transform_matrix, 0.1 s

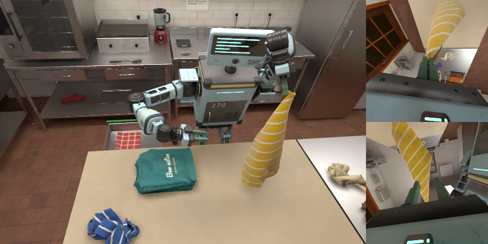R 431 -214 1194, -2 98 -21, -100 -2 0, 37. L 494 88 1495, 37 29 -88, -87 45 -21, 3. Base. Camera 1210 -435 2004, -74 10 -67, 11 99 3
right matrix: 0.003 -1.000 -0.015 0.431 -0.214 -0.016 0.977 -0.214 -0.977 0.000 -0.214 1.194; gripper: 0.037
left matrix: -0.337 -0.866 0.368 0.494 -0.844 0.452 0.289 0.088 -0.417 -0.213 -0.884 1.495; gripper: 0.003
base: 0.000 0.000 0.000

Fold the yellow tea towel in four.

left matrix: -0.397 -0.841 0.368 0.497 -0.790 0.517 0.329 0.095 -0.467 -0.161 -0.869 1.494; gripper: 0.004
